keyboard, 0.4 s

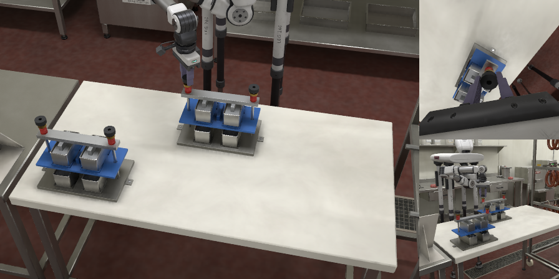R -87 1105 1452, 0 100 0, -50 0 87, 32. Base. Camera 2140, -1 69 72, 100 1 0

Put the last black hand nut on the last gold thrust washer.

> e26 x10
